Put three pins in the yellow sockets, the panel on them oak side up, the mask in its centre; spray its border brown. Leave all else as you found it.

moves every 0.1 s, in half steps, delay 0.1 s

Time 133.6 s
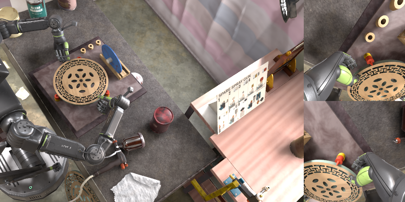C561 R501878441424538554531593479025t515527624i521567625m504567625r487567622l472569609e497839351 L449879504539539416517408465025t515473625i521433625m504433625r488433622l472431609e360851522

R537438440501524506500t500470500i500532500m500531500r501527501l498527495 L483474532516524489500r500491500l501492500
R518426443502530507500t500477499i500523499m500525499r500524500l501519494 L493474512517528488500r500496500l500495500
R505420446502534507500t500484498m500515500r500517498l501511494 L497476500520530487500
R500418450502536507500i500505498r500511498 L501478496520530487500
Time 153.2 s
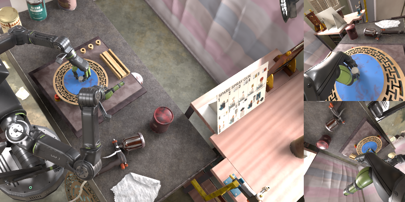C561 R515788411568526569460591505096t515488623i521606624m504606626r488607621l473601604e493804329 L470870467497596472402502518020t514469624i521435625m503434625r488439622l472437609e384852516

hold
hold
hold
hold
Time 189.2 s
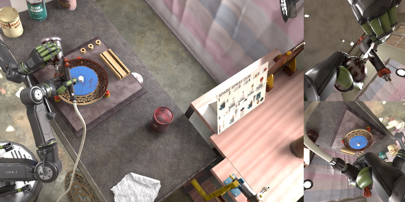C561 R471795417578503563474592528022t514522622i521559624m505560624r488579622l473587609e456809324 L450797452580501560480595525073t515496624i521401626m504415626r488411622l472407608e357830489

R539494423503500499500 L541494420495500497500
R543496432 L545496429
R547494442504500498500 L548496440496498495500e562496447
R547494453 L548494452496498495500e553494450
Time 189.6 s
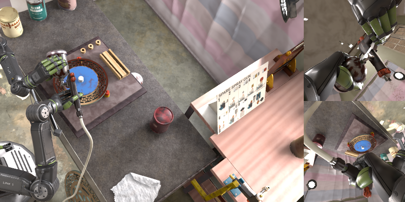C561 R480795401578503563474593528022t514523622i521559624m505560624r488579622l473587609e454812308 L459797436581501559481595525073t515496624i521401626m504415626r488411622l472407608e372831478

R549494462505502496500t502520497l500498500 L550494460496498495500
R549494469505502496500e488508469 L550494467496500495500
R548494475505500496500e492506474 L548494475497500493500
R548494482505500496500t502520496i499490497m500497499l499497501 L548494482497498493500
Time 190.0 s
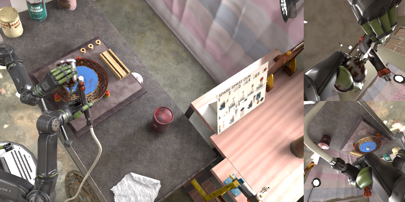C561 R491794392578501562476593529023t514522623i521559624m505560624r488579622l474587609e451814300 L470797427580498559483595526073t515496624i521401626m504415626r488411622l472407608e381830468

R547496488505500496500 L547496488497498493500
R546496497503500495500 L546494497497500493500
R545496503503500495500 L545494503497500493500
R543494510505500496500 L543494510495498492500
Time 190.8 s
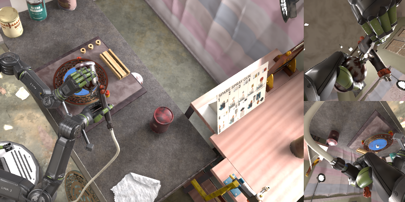C561 R511794391578494562482593531023t515522623i521560625m505560625r488579622l473587609e452816302 L490796426580491559489595529073t515496624i521401626m504415626r488411622l472407608e390829456

Le503498495
hold
Rt502520496i499489496l499498500
hold
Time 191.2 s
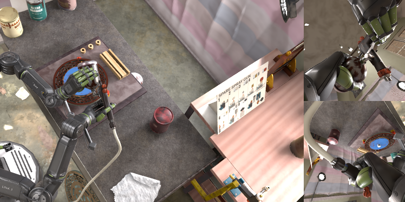C561 R513794392578493562483593532023t515522623i521560625m505560625r488579622l473587609e452816303 L492796427580490559490595529073t515496624i521401626m504415626r488411622l472407608e390827456

hold
R504496509 L505496510495498497500
R513496517502500497500l500497501 L513494517
R519496530 L519494530494500494500
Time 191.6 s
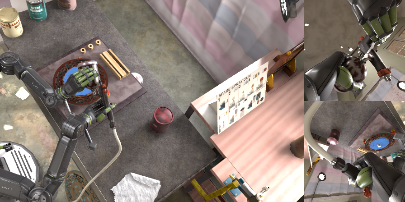C561 R513794393578493562483593532022t514522623i521560624m505560625r488579622l473587609e453816304 L493796428580490559490595530073t515496624i521401626m504415626r488411622l472407608e390827455

R519496542504500498500 L521496543495500492500
R516496551505500496500 L516496551
R509496555 L511494556496498495500
R504494556502500497500 L505494557
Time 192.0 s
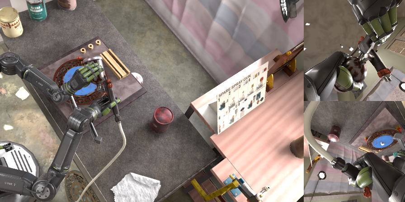C561 R519794401578490562486593533022t515522623i521560624m505560625r488579622l473587609e454816312 L498797436580488559492595530073t515496624i521401626m504415626r488411622l472407608e390827455

R500496558504500498500t502520496i500489497r500492498l500499500 L500494558494500494500
R494496560504500498500 L494494560494500494500
R489496561504500498500 L489494561496498495500
R482496564 L482494564e481492528
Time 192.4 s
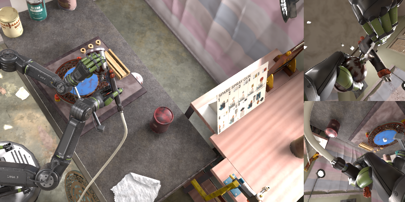C561 R520793413578488562487593534022t515523623i521560625m505560625r488579621l473587609e456815322 L499797448580486559494595531073t515496624i521401626m504415626r488411622l472407608e388826460

R477496565 L477494565
R474494566501498498500t501518496l499497501 L474492566
R471494564 L473492565t507464497m499507499l499502501
R468496560 L468494560
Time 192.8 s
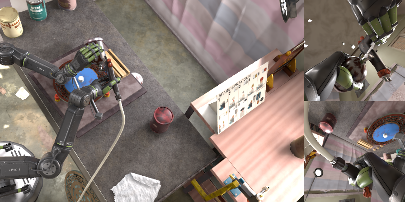C561 R517793427577487562488593534022t515523623i521560625m505560625r488579621l473587609e455813333 L496797462579485559495595532073t515496624i521401626m504415626r488411622l472407608e383825468

R463496557502500501500 L463494557
R458496550t501517497i499489497l500499500 L460492551e463496534
R455496543502500501500 L457492544494500499500
R455496536501500503500 L455492536493500500500
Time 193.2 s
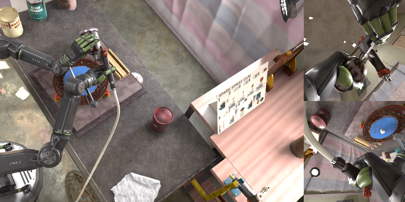C561 R510793440577488562488593533022t515523623i521560625m505560625r488579621l473587609e454811342 L489797475579485559494595532073t515496624i521401626m504415626r488411622l472407608e375825476

R455498529 L455496529
R455494524502498504500t501516497m499498499r500493499l500498500 L456492523493498500500
R456494518i500489497 L456492518493498500500
R456494511501500503500l500497501 L456492511493500500500
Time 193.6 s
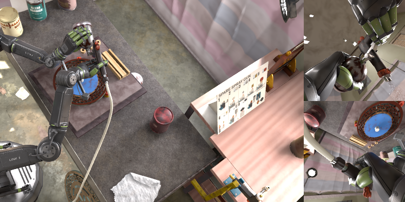C561 R501793447578489562486593533023t515523623i521561625m505560625r488579621l473587609e453810347 L480797482580487559493595531073t515496624i521401626m504415626r488411622l472407608e366825484

R456496506500500504500t501515498 L456494506492500502500e466494522
R457496502 L458494500
R458496496502500504500l500498500 L460492497495498501500
R460496492501500505500 L461494491493498503500
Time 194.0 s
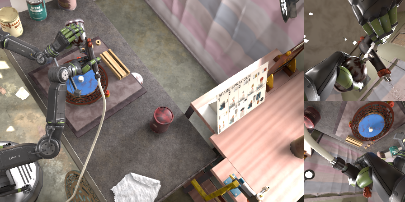C561 R492793449578492562484593532024t514522623i521560625m504560624r488579621l473587609e452809349 L471797484580490559491595529073t515496624i521401626m504415626r488411622l472407608e357824489

R463498487 L463494487
R464496483501498503500 L466494482493500500500
R467496478500500504500i499490497l499497501 L467494478492500502500
R469496474500500504500 L470494473e483494509
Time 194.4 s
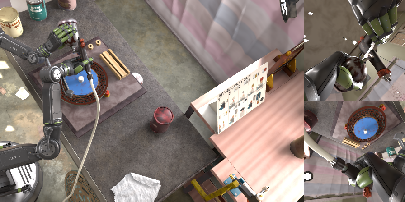C561 R484794447578494563482593531024t514521623i521560625m504560624r488579621l474587609e452809348 L463796482580492559488595528073t515496624i521401626m504415626r488411622l472407608e351824492

R469496470501500505500 L470494468495498501500
R474498466 L475494464495498501500
R476498462502500504500 L478496459495500501500
R479498457500500504500 L483496455495500501500
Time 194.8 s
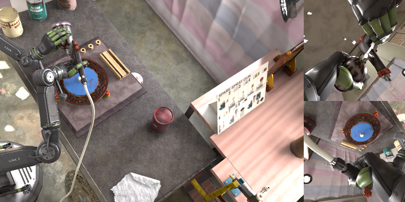C561 R478794441578497562479593530024t514521623i521560625m504560624r488579621l473587609e453810344 L457796476580495560486595527073t515496624i521401626m504415626r488411622l472407608e348823494

R484496453 L485494451493500500500
R487496448501500503500e507500457 L488496446493500500500
R491496445502500504500 L493496442495498501500
R498496441502500504500 L500494437495498501500e540496484
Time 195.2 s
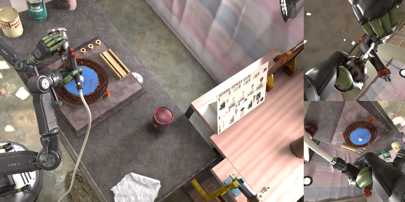C561 R475794432578500562477593529024t514521623i521560625m504560624r488579621l473586609e455810337 L454797467581497559484595526073t515496624i521401626m504415626r488411622l472407608e350824493

R505496438 L507496434
R511496434 L513496431
R517498433 L519496430
R525494436 L526494434e559504463
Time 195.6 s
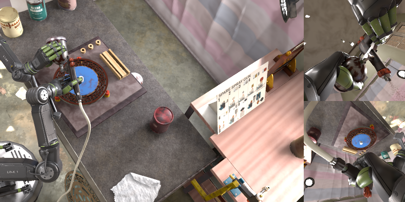C561 R476794419578501562476593529024t514521623i521560625m504560624r488579621l473587609e456811325 L455797454580499559482595526073t515496624i521401626m504414626r488411622l472407608e359824488

R529494440t503517497m500498500l499498500 L530496439e559500461
R534494448 L536496444
R535496453503500499500 L538496453495498497500m499508499l501501500
R536494463 L537494462496500495500
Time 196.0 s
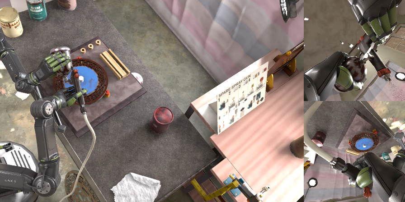C561 R483794406578501562476593529024t514521623i521560625m504560625r488579621l473587609e455814313 L462797441580499559482595526073t515496624i521401626m504414626r488411622l472407608e371824480

R536494471504500498500l499496501 L537494469496500495500
R535494477 L538494476496498495500
R536496482504500498500 L536494479496498495500e528496468
R536496487505500496500 L537496485496500495500
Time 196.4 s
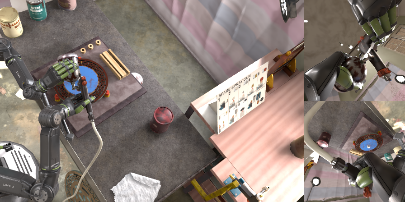C561 R492794398578499562478593529024t514522623i521560625m504560625r488579621l473586609e453815307 L471796434580497560484595527073t516496624i521401626m504415626r488411622l472407608e379825472

R536496491 L537494489495500492500
R534496497504498498500 L535496496
R533494503504498498500 L534494502496498495500
R532496510505500496500 L533494508497498493500
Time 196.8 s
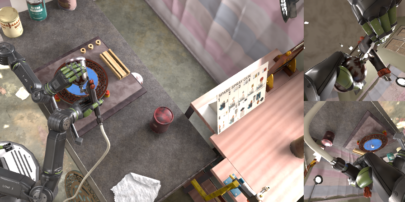C561 R501794396578497563480593530024t515522623i521560625m504560625r488579621l473586609e453816305 L480796431580494559486595528073t516496624i521401626m504415626r488411622l473407608e384825466

R531496514505500496500t502516498l499497500 L532494512
R529498518504500498500 L530496516494500494500
R527498521504500498500t501512498i499493497r500495499l499498500 L526494518495500492500
R524500526505500496500t501504500i500498500m500499500r500498500l500499501 L525494524e508490486
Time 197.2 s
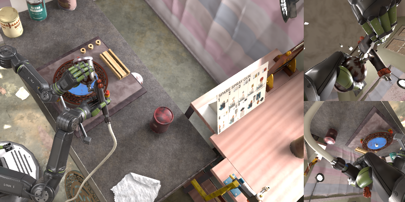C561 R508794398578494562483593531024t514521624i521560625m504560625r488579621l473586608e454817308 L488796433580492559489595529073t516496624i521401626m504415626r488411622l473407608e386825462

R521502531505498496500t500499500i500501500m500501500r500501500l500501500 L523494528495500492500i500507502l499502501e508490486
R518502536t500498500i500503500m500503500r500503500l500503500 L521492531e504496489
R515502537502500497500t500497500i500504500m500505500r500505500l500505500 L517494534494498494500e504502489
R510502538502500497500t501485501i500521500m500521500r500510500l499512496 L512494535494498494500
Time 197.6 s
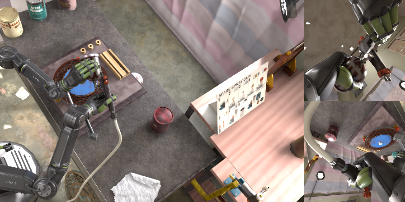C561 R514794404578491562485593533032t514516624i521564625m504562625r488581621l473588609e455817314 L494797439580489559491595530072t515496624i521402627m504414626r488410622l472407608e387823461

R506504536t502475500i499536498m500532499r500525499l499514494 L508494530496498495500
R503502530501500498500t503474497i499538495m500538497r499524499 L503490525496498495500
R501502522501500498500t502478494i499526495m500521499r499512499l499505497 L499492521
Rt500493498i500505500m500506500r499503500
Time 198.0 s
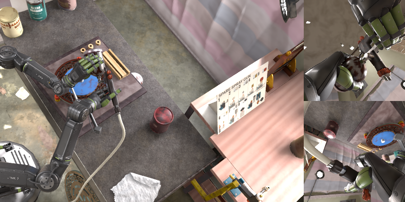C561 R517795411577489562486593534093t516491624i521601624m504596625r488605621l472603603e456818320 L497797445580487559493595531072t516495624i522402627m504414626r488410622l472407608e387823461

Rt499505502i500492503r500497501l499500500 L494492506
Rt499511504r500495501l500499500
Ri500494502r500495500
Rt500506502i500495502m500497501r500492500l500496502
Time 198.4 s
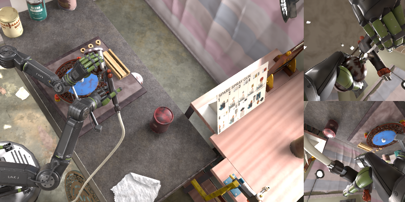C561 R517795412577488562487593534096t515487623i520603625m504602625r487604622l472601604e456818321 L497797447580487559493595531072t516495624i522402627m504414626r488410622l472407608e387823462

Rt500512503i500491503m500495501
Rt500516503i500489502m500495500r500496500
Rt500512502i500493501
R495498501t499506501i501496500m500497500r500496500l500498501 L496492500
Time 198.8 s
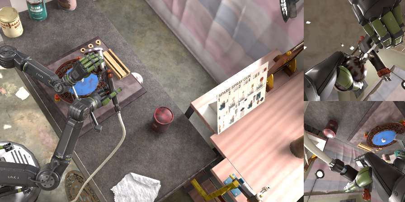C561 R517795412577488562486593534085t516496625i520596627m504598626r487597622l473596607e456818321 L497797447580487559493595531072t515495624i522402627m504414626r488410622l472407608e387823462

Rt499501500i501498499r500495500
Rt498499500i501499499l500498501 Li498507501l501501500
Rt498499500i500501500
Rt499499500i500502500m500501500
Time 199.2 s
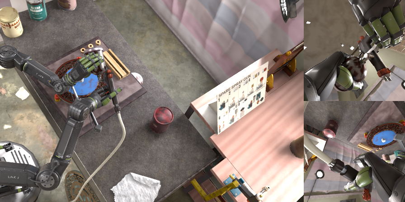C561 R517796412577489562486593534082t516497625i521593626m504595626r488592622l473594607e456818321 L497797447580487559493595531072t515495624i521403627m504414626r488410622l472407608e387823462

Rt499500500l499500500 Ll500503501
Rt500501500
hold
Ri500500499m500501500
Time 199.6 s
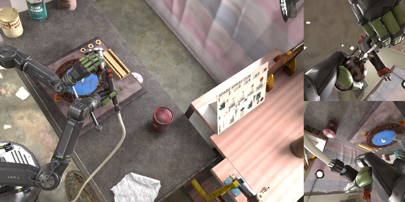C561 R517796412577489562486593534089t515492624i521596626m504595626r488592622l473593608e456818321 L497797447579487559493595531070t516495624i520405627m504414626r488410622l473407608e387823462

Rt500501501
Ri500501500l499500500
hold
Rl500499500 L495492501493500496500i500504501m499510498l499503501
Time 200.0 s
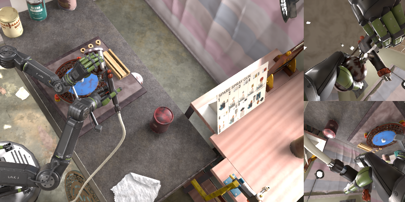C561 R517796412577489563486593534091t515490624i521596625m504596626r488592622l473593608e456818321 L497797447579487559493595531070t516495624i520405627m504414626r488410622l473407608e387823462

Lt505465496
hold
hold
hold
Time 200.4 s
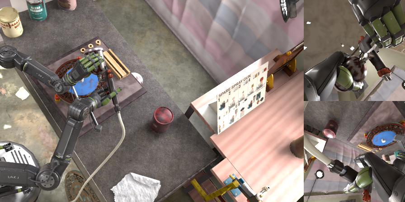C561 R517796413577489563486593533090t515491624i521597625m504596626r488592622l473592608e456818321 L497797447580486559493595531071t516495624i521404627m504414626r488410622l473407608e387823462

hold
hold
hold
hold
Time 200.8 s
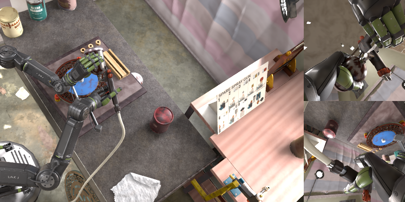C561 R517796413577489563486593533090t515491624i521597625m504596626r488592622l473592608e456818321 L497797447579486559493595531071t516495624i521404627m504414626r488410622l473407608e387823462

hold
hold
hold
hold
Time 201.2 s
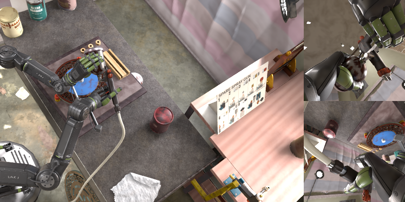C561 R517796413577489563486593533090t515491624i521597625m504596626r488592622l473592608e456818321 L497797447579486559493595531071t516495624i521404627m504414626r488410622l473407608e387823462

hold
hold
hold
hold
